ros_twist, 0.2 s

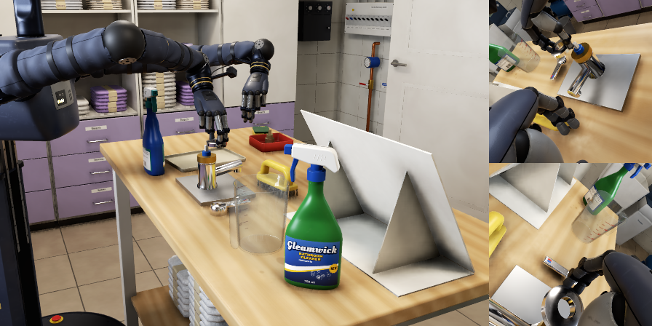R 566 -54 1034, 0 0 -100, 49 -87 0, 50, tips 15 14 124, 24 79 126, 6 79 126, -10 41 56, -22 41 51. L 644 171 1053, 0 0 -100, 18 98 0, 38, tips 15 -21 124, 24 -73 126, 6 -73 125, -10 -40 66, -22 -39 60. Base. Camera 743 -1386 1382, -7 95 -30, 100 8 0

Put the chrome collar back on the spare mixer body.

right_twist: {linear: {x: -0.086, y: 0.031, z: 0.031}, angular: {x: 0.00, y: 0.00, z: 0.00}}
right_gripper: {position: 0.036}
right_thumb: {thumb_x: 0.000, thumb_y: 0.000, thumb_z: 0.000}
right_index: {index_x: 0.000, index_y: 0.000, index_z: 0.000}
right_middle: {middle_x: 0.000, middle_y: 0.000, middle_z: 0.000}
right_ring: {ring_x: 0.000, ring_y: 0.009, ring_z: -0.002}
right_little: {little_x: 0.000, little_y: 0.000, little_z: 0.000}
left_twist: {linear: {x: 0.000, y: 0.000, z: 0.000}, angular: {x: 0.00, y: 0.00, z: 0.00}}
left_gripper: {position: 0.038}
left_thumb: {thumb_x: 0.000, thumb_y: 0.000, thumb_z: 0.000}
left_index: {index_x: 0.000, index_y: 0.000, index_z: 0.000}
left_middle: {middle_x: 0.000, middle_y: 0.000, middle_z: 0.000}
left_ring: {ring_x: 0.000, ring_y: 0.000, ring_z: 0.000}
left_little: {little_x: 0.000, little_y: 0.000, little_z: 0.000}
cmd_vel: {linear: {x: 0.000, y: 0.000}, angular: {z: 0.00}}
